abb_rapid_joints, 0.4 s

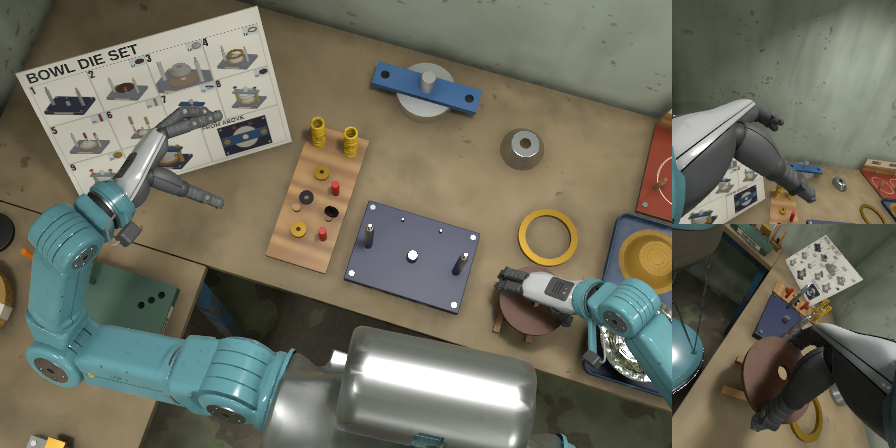R joints 33 53 -36 131 73 -72 -19, 360 -157 100, 0 0 -100, 26 97 0, 96, tips 15 -17 120, 21 112 121, 4 109 124. L joints -8 62 78 132 106 -79 62, 334 362 460, 40 -75 -53, -92 -34 -22, 96, tips 15 12 123, 21 -106 124, 4 -106 125. Torso joints 294. Base. Camera 18 75 1489, 26 9 -96, 30 -95 -1
T_ROB_R: MoveAbsJ [33.4,52.7,-36.1,130.5,72.9,-72.3,-19.2], vmax, fine, tool0;
T_ROB_R: g_MoveTo 96.0;
T_ROB_R: Set_thumb [15.3,-16.7,120.4];
T_ROB_R: Set_index [21.2,111.5,120.6];
T_ROB_R: Set_middle [4.2,109.3,124.3];
T_ROB_L: MoveAbsJ [-7.7,61.5,78.3,131.6,106.0,-79.1,61.9], vmax, fine, tool0;
T_ROB_L: g_MoveTo 96.0;
T_ROB_L: Set_thumb [15.1,11.9,123.1];
T_ROB_L: Set_index [21.2,-105.6,124.3];
T_ROB_L: Set_middle [4.1,-106.2,125.3];
Set_torso [293.8];
Set_base [0.0,0.0,0.0];

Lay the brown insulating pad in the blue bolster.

T_ROB_R: MoveAbsJ [47.7,42.7,-37.6,139.5,63.2,-88.1,16.5], vmax, fine, tool0;
T_ROB_R: Set_thumb [14.4,-11.8,121.7];
T_ROB_R: Set_index [21.1,106.0,122.5];
T_ROB_R: Set_middle [4.2,103.9,125.4];
T_ROB_L: MoveAbsJ [-7.7,61.5,78.2,131.5,106.0,-79.1,61.9], vmax, fine, tool0;
Set_base [-0.1,0.0,0.0];
